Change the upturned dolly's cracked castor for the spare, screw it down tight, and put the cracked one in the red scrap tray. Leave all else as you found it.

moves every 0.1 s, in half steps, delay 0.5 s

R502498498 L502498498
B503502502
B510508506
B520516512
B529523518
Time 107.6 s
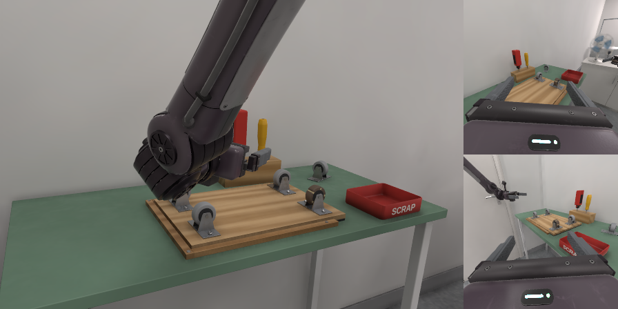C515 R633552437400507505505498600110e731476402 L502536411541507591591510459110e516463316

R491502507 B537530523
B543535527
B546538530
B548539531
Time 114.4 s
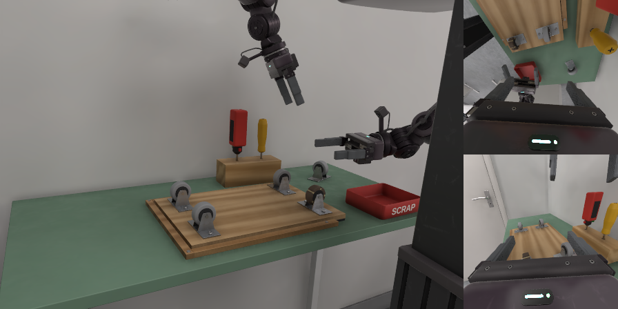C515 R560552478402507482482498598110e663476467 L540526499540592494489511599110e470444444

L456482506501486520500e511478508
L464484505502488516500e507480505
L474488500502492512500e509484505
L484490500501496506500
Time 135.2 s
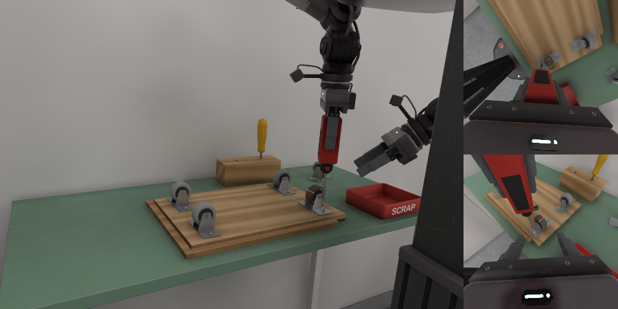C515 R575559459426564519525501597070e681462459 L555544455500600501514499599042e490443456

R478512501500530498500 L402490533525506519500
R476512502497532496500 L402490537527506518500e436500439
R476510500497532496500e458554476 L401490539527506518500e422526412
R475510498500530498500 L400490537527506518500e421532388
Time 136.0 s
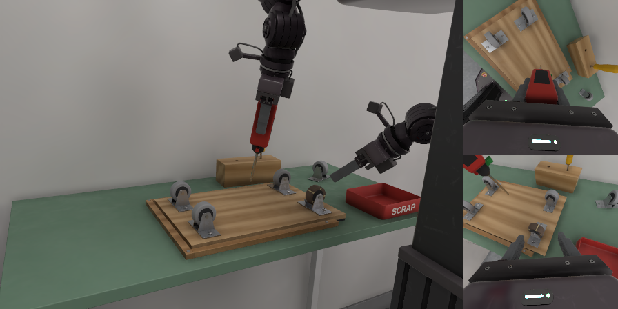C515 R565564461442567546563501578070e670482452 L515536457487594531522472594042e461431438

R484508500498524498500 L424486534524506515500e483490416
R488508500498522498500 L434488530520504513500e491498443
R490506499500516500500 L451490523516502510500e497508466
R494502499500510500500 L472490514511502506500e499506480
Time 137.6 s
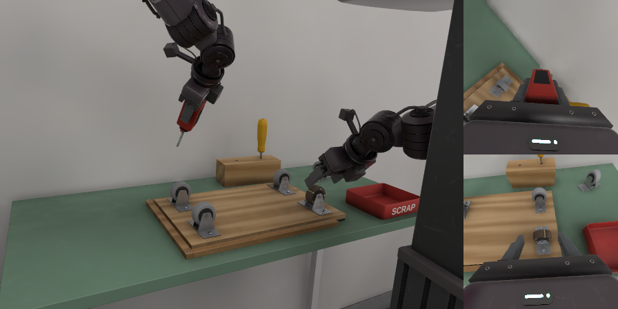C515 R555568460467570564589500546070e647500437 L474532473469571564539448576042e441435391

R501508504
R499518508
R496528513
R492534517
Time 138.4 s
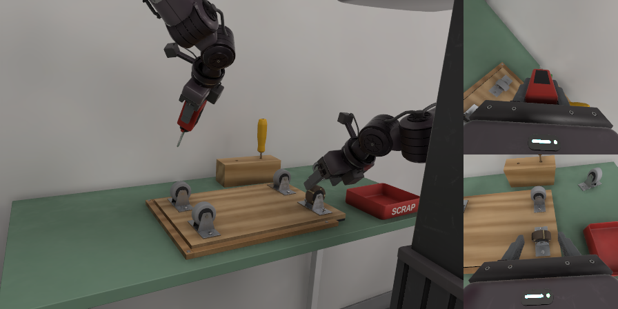C515 R555571462467570564589500546070e647500438 L475532473470571564539448576042e441435391

R500508502
hold
hold
hold
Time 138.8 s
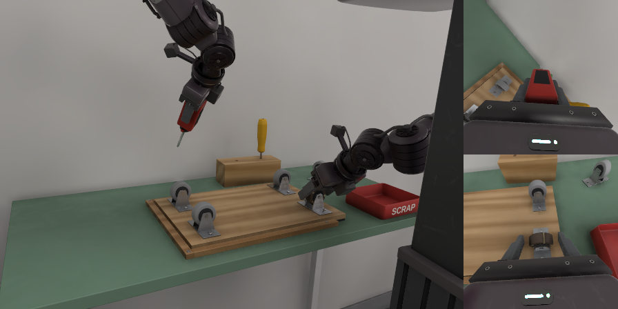C515 R553579467467570564589500546070e643500438 L475532473470571564539448576042e441435391

hold
R502498500500500500460
R502498500502500500460
R502498500502500500460
hold
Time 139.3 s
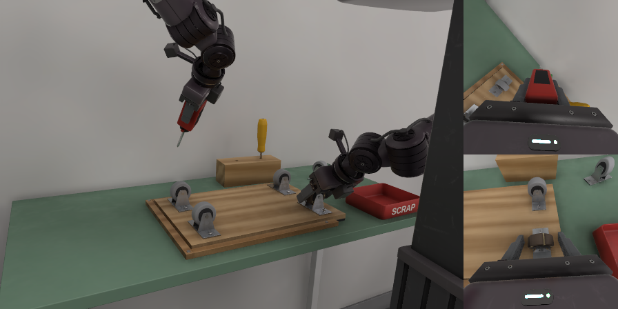C515 R552581467467570564589500546070e642501438 L475532473470571564539448576042e441435391

R502500498500500502460
R502500498500500502460
R502500500500500500490
R502492500500500500490
R502478498500500500490
R502476498
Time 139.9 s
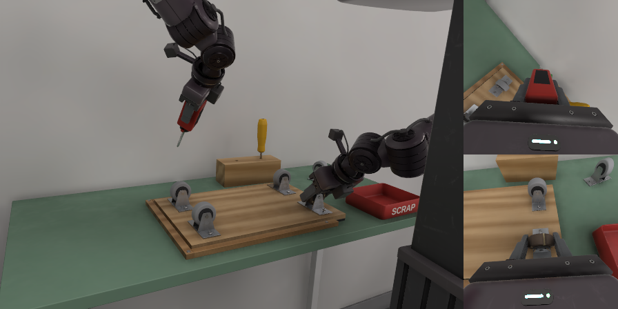C515 R552580467467569564589499546049e642501438 L475532473470571564539448576042e441435391

hold
R502496500
hold
hold
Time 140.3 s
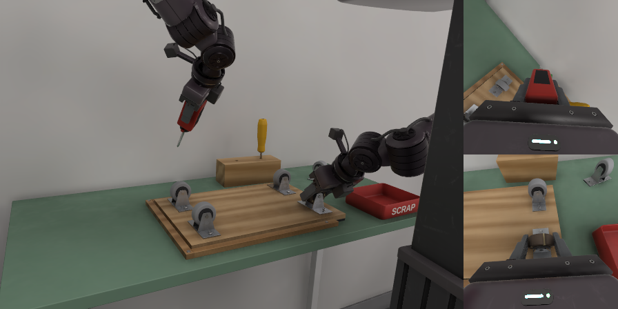C515 R552579467467569564589500546049e643501438 L475532473470571564539448576042e441435391

hold
R505494507
R509490517
R513490530
R516494540
R518496552
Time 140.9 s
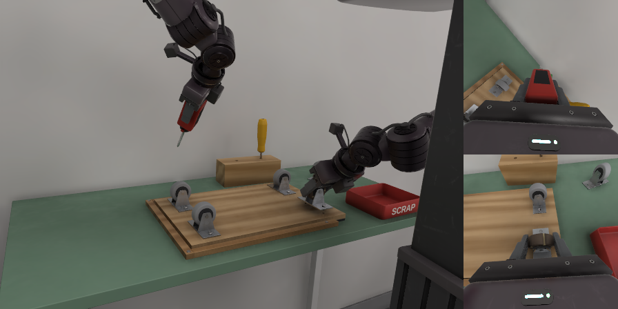C515 R552577467467570564589500546049e643500439 L475532473470571564539448576042e441435391

R521496562
R522498565
R522498567
R522498567
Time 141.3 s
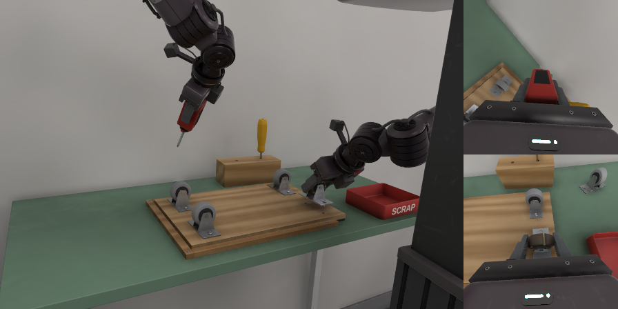C515 R554576472467569564589500546049e645499441 L475532473470571564539448576042e441435391

R524500563
R520506554
R517514546
R513522532
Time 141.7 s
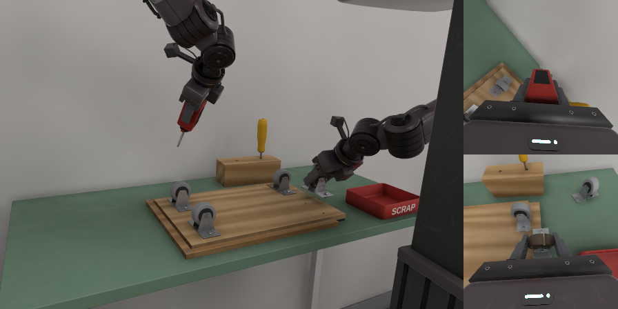C515 R558576486467569564589500546049e650496446 L475532473470571564539448576042e441435391

R509528521
R505524509
R502514502
R502510498
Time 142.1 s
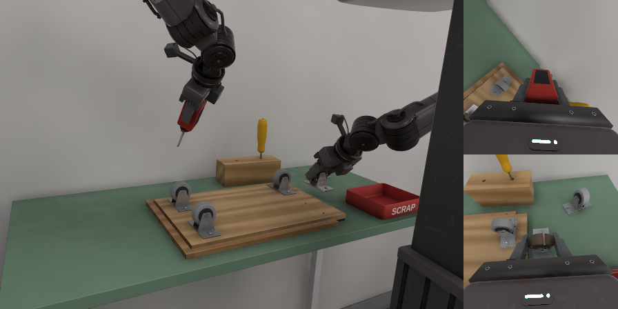C515 R562577500467569564589500546049e653493451 L475532473470571564539448576042e441435391

R501508496
R502508498
R502508498
hold
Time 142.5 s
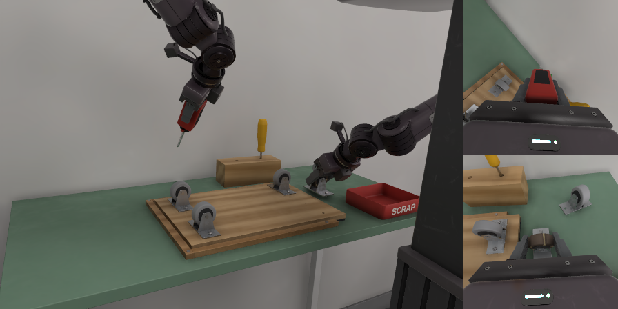C515 R563582504467569564589500546049e652493452 L475532473469571564539448576042e441435391

hold
hold
hold
hold
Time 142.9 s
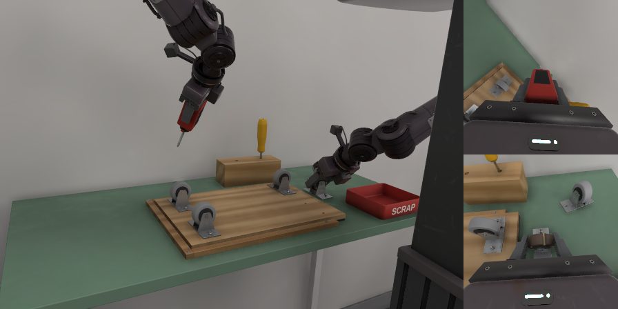C515 R563585504467569564589500546049e650494451 L475532473469571564539448576042e441435391

R504498499
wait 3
R502498498500500500521
hold
hold
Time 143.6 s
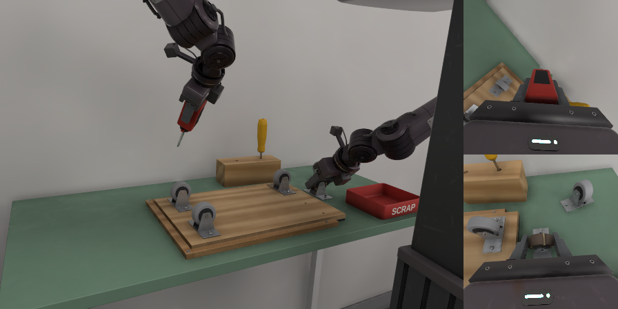C515 R563585504467569564589500546049e650494451 L475532473470571564539448576042e441435391

hold
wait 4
R504488499
R504470499
R504450501
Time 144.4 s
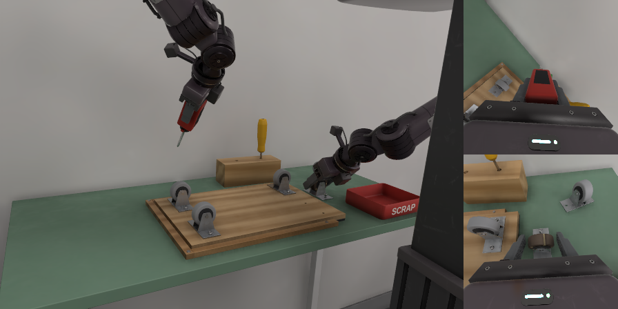C515 R563585504467570564589500546070e650494451 L475532473470571564539448576042e441435391

R507432507500498502500
R514436526502492502500
R526458555504484501500
R536482576505478503500
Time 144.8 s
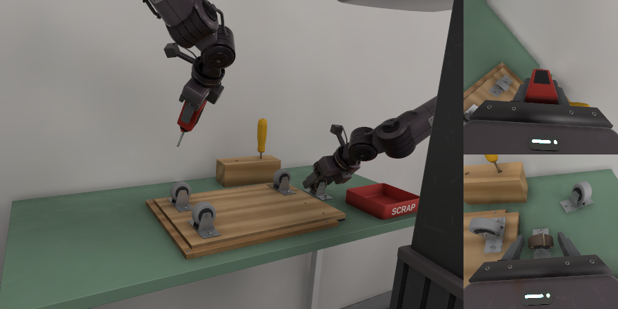C515 R563583504467570564589500546070e651494451 L475532473470571564539448576042e441435391

R541498583503476506500
R543506583503474504500
R543508583505474503500
R537508569505478503500
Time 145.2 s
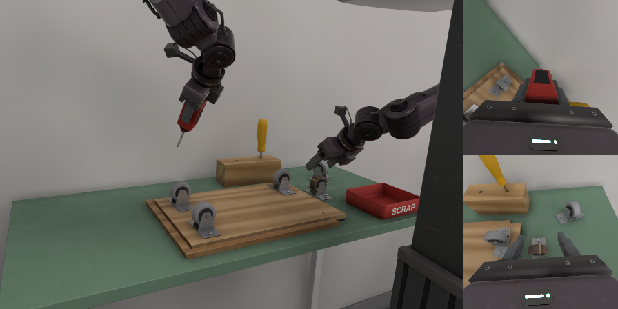C515 R565570508464569563587499550070e658488454 L475532473470571564539448576042e441435391

R528506550502484502500 L501496496
R517504530502492502500
hold
R502500500500500500500
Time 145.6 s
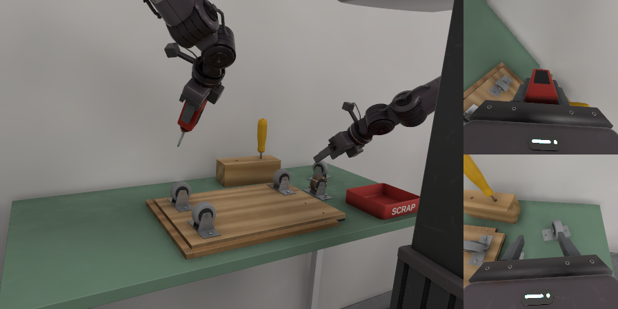C515 R573570527451566557576500565070e664480461 L475532473469571564539448576042e441435391

hold
hold
hold
R500498498
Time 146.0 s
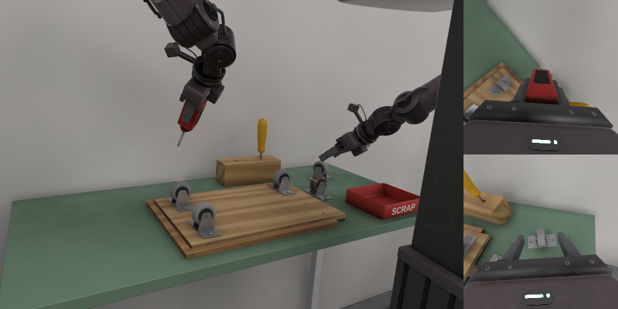C515 R579572537445564553569500572070e663478465 L475532473469571564539448576042e441435391

hold
R500498498
R500498498
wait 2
R498508502500500500481
R493518505
R487526510
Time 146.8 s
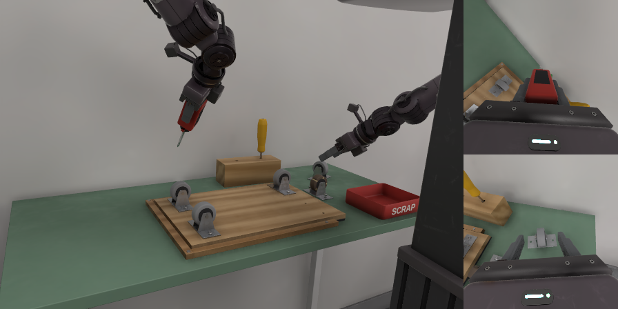C515 R578572537445564553569500572070e663478465 L475532473469571564539448576042e441435391

R484532515
R484536515
R486534512
R489526510
R493516507
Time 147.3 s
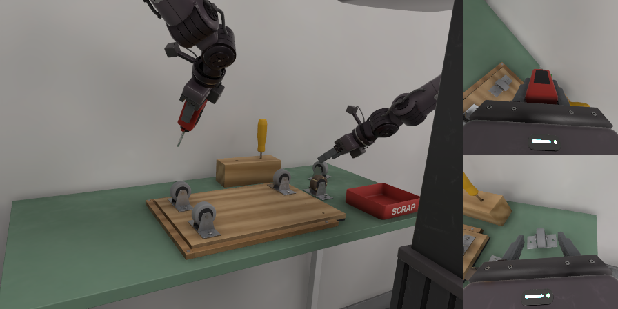C515 R577574538445564553569500572070e661479465 L475532473469571564539448576042e441435391

R496508503
hold
hold
hold
